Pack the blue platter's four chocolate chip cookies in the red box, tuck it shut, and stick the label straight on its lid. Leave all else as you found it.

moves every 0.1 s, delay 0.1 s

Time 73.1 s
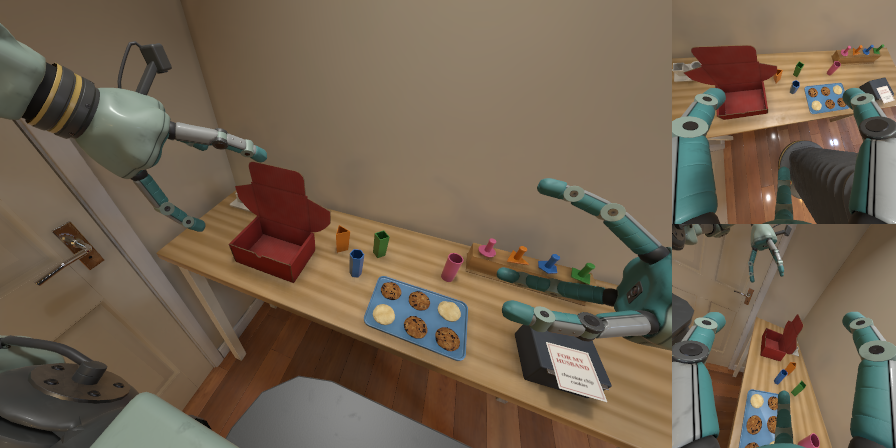C542 R556553298415506553553505585131t500427647i564537647m436537647e627605230 L460547333548574547587453487131t500574647i564463647m436463647e372536289 E523541

R528514509487489535500t500507499i491495499m509495499 L523512518470509478500t500492500i491505500m509505500
R534519512483487544500t500506500i491495500m509495500 L528517522465509471500t500494500i490506500m510506500
R538522513480487552500t500505500i491495500m509495500 L531523526464507465500t500495500i490506500m510506500
R539523514478488556500t500506500i490494500m510494500 L531526526465502460500t500495500i490506500m510505500
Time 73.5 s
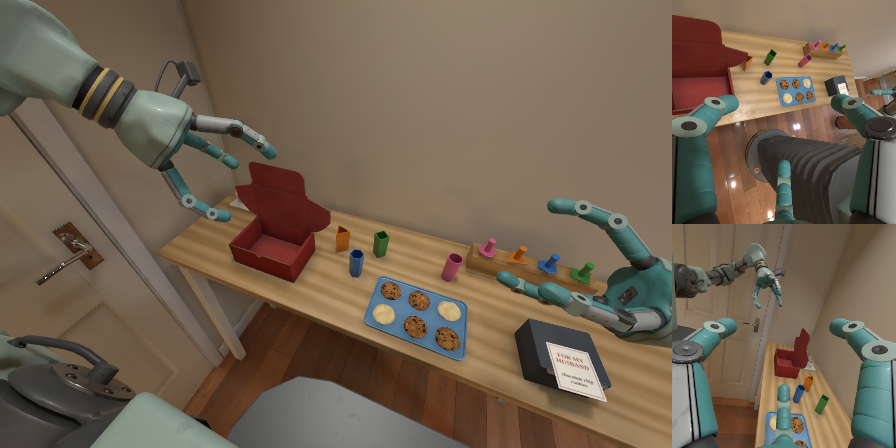C542 R564556300412484544538531587112t500435647i555531647m445531647e619615227 L467550337566572521574433496111t500565647i554469647m446469647e373537292 E523541

R539522513477490557500t500507500i490494500m510494500 L530530525468495456500t500494500i490506500m510506500
R538522513474492557500t500508500i490494500m510494500 L528533521469489454500t500492500i490506500m510506500
R538521513471494556500t500508500i490494500m510494500 L528536517470483454500t500491500i490506498m510506498e500578496
R538521514468495555500t500508500i490494500m510494500 L529537514470479456500t500491500i490506494m510506494e504583491
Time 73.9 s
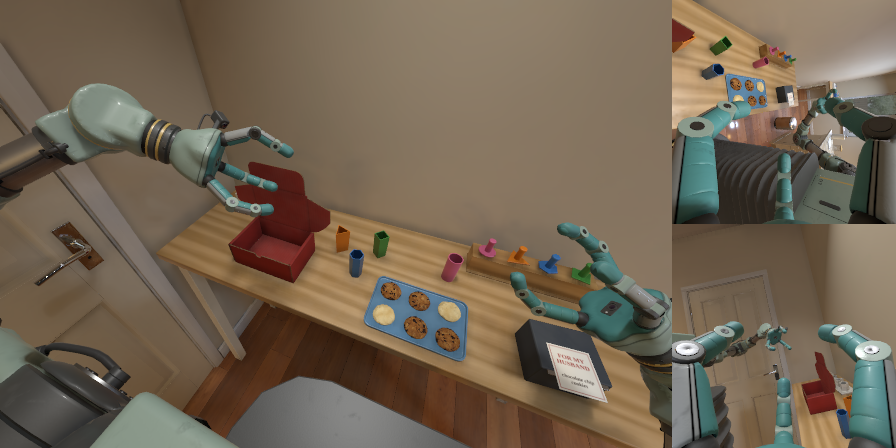C542 R577563305432443546495567574086t500444647i542524647m458524647e596633221 L478560345594535504532410529084t500556647i541477647m459477647e373556295 E523541

R539521516466495554500t500508500i490494500m510494500 L533539513468477461500t500491500i496502498m504502498e509580491
R541522518465494553500t500508500i489494500m511494500 L537540513467476465500t500492499i496502495m504502495
R541523520464493553500t500511500i489494500m511494500 L544542515465477469500t500489494
R541524521464492552500t500512500i489494500m511494500 L549544517464479473500t500497499i495503498m505503498
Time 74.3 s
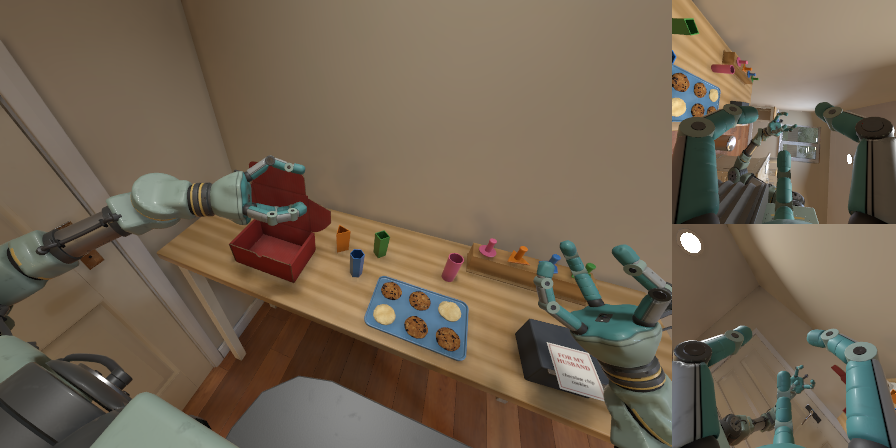C542 R588568311460434563456575550064t500453647i532518647m468518647e588637216 L487570349598504519492419558069t500547646i535480642m465480642e376574293 E523541

R538523519467493549500t500512500i495497500m505497500 L552542516466482479500t500487499i485508494m515509494
R535520517471494545500t500512500i495498500m504498500 L553538514469485483500t500496498i499500500m501501500
R532518516474495543500t500512500 L554535513471486487500t500489496i492504497m508504497e538518540
R532518516474496542500t500505498i491495497m509495497 L558537512470485491500t500502496i508496502m492495502e546518545
